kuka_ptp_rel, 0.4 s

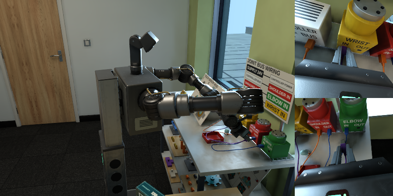R joints 105 38 -125 117 -48 -41 -22, 602 -259 906, 67 2 -74, 3 -100 0, 16. L joints 90 -2 -124 69 -33 -35 -31, 738 -10 853, 78 -14 -62, -18 -98 0, 16. Torso joints 697. Base. Camera -230 -1131 1601, 26 89 -38, 96 -29 -2

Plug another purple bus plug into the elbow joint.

R: PTP_REL {A1 -0.40, A2 0.07, A3 0.37, A4 -0.80, A5 -0.50, A6 0.45, A7 0.22}
R: GRIP(0.0)
L: PTP_REL {A1 3.09, A2 0.65, A3 2.61, A4 2.65, A5 -4.06, A6 0.38, A7 1.57}
L: GRIP(34.9)
